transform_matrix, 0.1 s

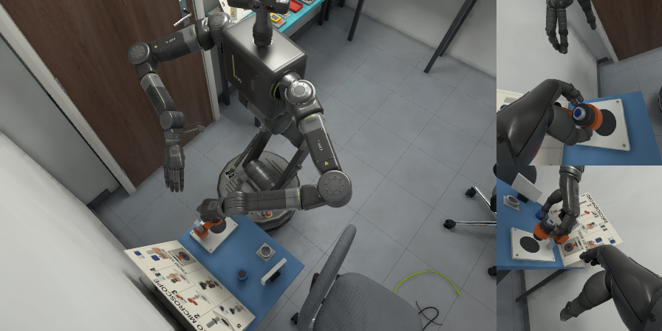R 450 66 987, 29 19 -94, 45 84 31, 96, tips 15 -12 123, 21 106 124, 4 106 125, -13 107 122, -28 104 102. L 427 257 951, 2 1 -100, -57 82 0, 51, tips 15 -14 124, 24 -80 125, 7 -80 126, -10 -41 65, -21 -39 59. Base. Camera 590 708 2126, -29 -40 -87, -78 62 -2
right matrix: -0.847 0.447 0.289 0.450 0.509 0.839 0.192 0.066 -0.157 0.309 -0.938 0.987; gripper: 0.096; thumb: 0.015 -0.012 0.123; index: 0.021 0.106 0.124; middle: 0.004 0.106 0.125; ring: -0.013 0.107 0.122; little: -0.028 0.104 0.102
left matrix: -0.824 -0.567 0.018 0.427 -0.567 0.824 0.010 0.257 -0.021 -0.002 -1.000 0.951; gripper: 0.051; thumb: 0.015 -0.014 0.124; index: 0.024 -0.080 0.125; middle: 0.007 -0.080 0.126; ring: -0.010 -0.041 0.065; little: -0.021 -0.039 0.059
base: 0.000 0.000 0.000

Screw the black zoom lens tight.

right matrix: -0.846 0.447 0.290 0.450 0.509 0.839 0.192 0.066 -0.157 0.309 -0.938 0.987
left matrix: -0.636 -0.772 0.020 0.426 -0.772 0.636 0.003 0.256 -0.016 -0.013 -1.000 0.950; thumb: 0.015 -0.013 0.124; ring: -0.010 -0.041 0.066; little: -0.021 -0.039 0.060
